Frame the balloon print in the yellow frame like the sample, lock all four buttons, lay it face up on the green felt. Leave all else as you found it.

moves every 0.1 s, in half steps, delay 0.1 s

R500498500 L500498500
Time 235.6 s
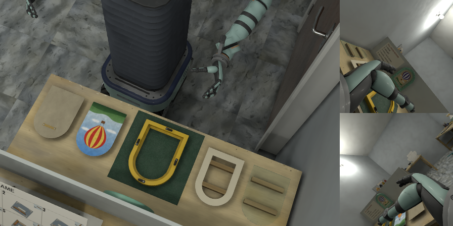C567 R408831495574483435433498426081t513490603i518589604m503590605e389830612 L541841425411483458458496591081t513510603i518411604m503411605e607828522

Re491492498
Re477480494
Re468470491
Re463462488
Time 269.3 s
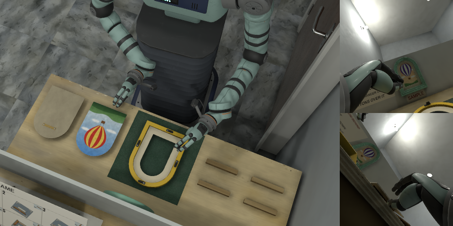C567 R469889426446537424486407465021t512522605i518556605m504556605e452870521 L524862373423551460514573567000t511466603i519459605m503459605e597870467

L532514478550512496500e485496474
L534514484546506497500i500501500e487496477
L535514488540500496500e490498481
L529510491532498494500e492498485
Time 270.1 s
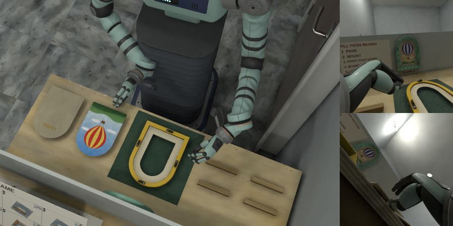C567 R469889426446537424486407465021t512522605i518556605m504556605e452869522 L534867369424564490519536591000t511465603i519459605m503459605e594869460

L498498502
L500498502500500500500
R498498496
R492502485
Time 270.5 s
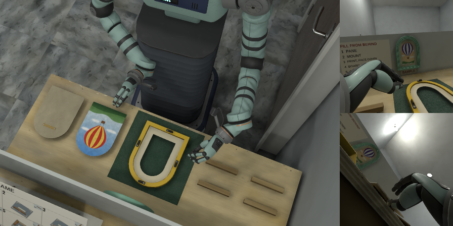C567 R469889425446537424486407465021t512522605i518556605m504556605e452869521 L534867369424564490519536591000t511465603i519459605m503459605e594869460

R489504475
R486502469 Li499502499
R487500473t500504500i500496500m500495500 Lt501498499
R490498485t501504500i500495500
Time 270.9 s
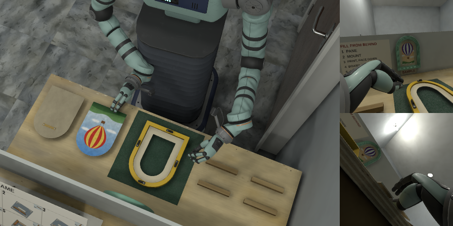C567 R466890419446537424486407465017t512525604i518556605m504555605e451869516 L534867369424564490519536591000t511465603i518459605m503459605e594869460

R495498492i500495500m500495500
R498496496t500504500i500495500m500495500
Rt500504500i500495500m500495500e495498491 L500496502
R500498500t500504500i499495500m500495500
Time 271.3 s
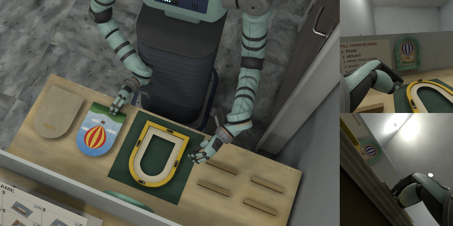C567 R466890418446537424486407465006t513530604i518549605m504548605e450869515 L534867369424564490519536591000t511465603i518459605m503459605e594869460

Rt500504500i499494500m500495500
Rt500504500i500494500m500495500
Rt500505498i500497498m500498499
Rt502520491i499488494m500494496
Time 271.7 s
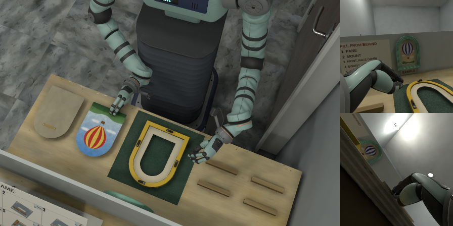C567 R466890417446537424486407465001t513531605i518545606m504545606e450869514 L534867369424564490519536591000t511465603i518459605m503459605e594868460

Rt505533481i498480488m501490493
R500496504t506536476i498476485m501488492
Rt505535477m500487492
Ri498477486
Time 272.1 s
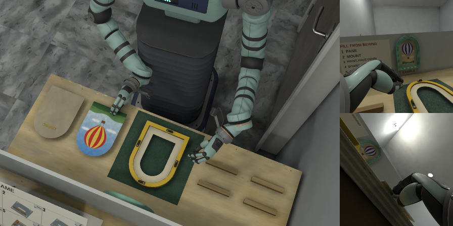C567 R466890418446536424486407466000t513534604i518544605m504544605e450869514 L534867369424564490519536591000t511465603i518459605m503459605e594868460

hold
hold
R500470502487500506500
R500440504473500511500 Li500501500
R500426500467500514500
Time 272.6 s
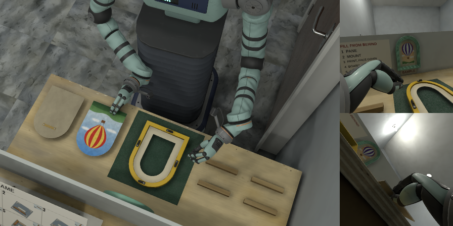C567 R466885418445529422489404473000t513535603i518544605m505544604e450869514 L534867369424564490519536591000t511465603i518459605m503459605e594868460

R498422498467498508500
R498428496471490477500e477494489
R498434496476478448500t505531480i498475485m499485491e466490488 Li499502499
R501440494481474434500e467488490
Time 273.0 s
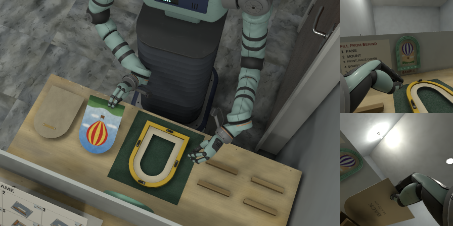C567 R465870417451515414481402494000t513537602i518545605m505546605e445868512 L534867369424564490519536591000t511465603i519458605m503459605e594869460

R505448493484474429500e474488487
R513456490490478429500e482492484
R517462488494480428500e490494479
R522468483498484428500e501498476
